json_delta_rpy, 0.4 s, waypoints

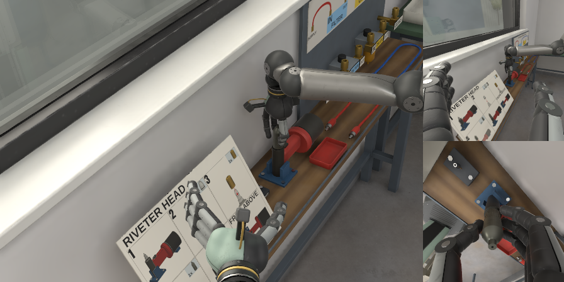R 599 -258 149, 1 0 -100, 61 -79 0, 25, tips 0 -23 145, 23 19 147, 0 20 147, -23 19 146. L 465 334 484, 41 -91 -7, -90 -39 -21, 126, tips 0 76 145, 23 -74 147, 0 -74 147, -23 -74 147. Base. Camera 190 906 1127, 37 -69 -62, -91 -42 -8

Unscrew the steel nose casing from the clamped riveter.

{"right": {"position": {"x": -0.5, "y": 0.2, "z": -0.1}, "rotation": {"roll": -0.1, "pitch": 0.2, "yaw": 19.8}, "grip": 0.06, "thumb": {"thumb_x": 0.0, "thumb_y": 25.6, "thumb_z": -12.0}, "index": {"index_x": 0.0, "index_y": -12.8, "index_z": -4.7}, "middle": {"middle_x": 0.0, "middle_y": -14.8, "middle_z": -5.4}, "ring": {"ring_x": 0.0, "ring_y": -11.6, "ring_z": -4.7}}, "left": {"position": {"x": 0.1, "y": 0.0, "z": 0.0}, "rotation": {"roll": 0.1, "pitch": -0.1, "yaw": 0.0}}, "base": {"forward": -0.1, "left": 0.0, "turn_left": 0.0}}
